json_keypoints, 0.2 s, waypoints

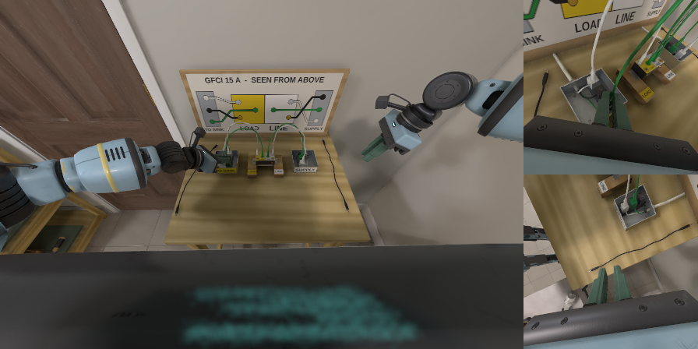R 469 -322 185, 7 33 -94, 98 -22 -1, 13. L 568 128 69, 54 -56 -63, -72 -70 0, 7. Base. Head -1 52. Camera 112 -1 557, 61 -1 -79, -2 -100 0
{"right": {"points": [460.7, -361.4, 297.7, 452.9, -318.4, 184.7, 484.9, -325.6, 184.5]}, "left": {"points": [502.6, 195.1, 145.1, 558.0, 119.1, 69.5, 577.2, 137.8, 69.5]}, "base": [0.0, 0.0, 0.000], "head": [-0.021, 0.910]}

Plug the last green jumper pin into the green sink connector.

{"right": {"points": [461.6, -360.9, 296.9, 454.0, -318.1, 183.9, 485.9, -325.3, 183.8]}, "left": {"points": [503.8, 193.5, 124.3, 558.9, 121.9, 44.6, 573.4, 136.0, 44.5]}, "base": [0.1, -0.5, 0.000], "head": [-0.032, 0.907]}
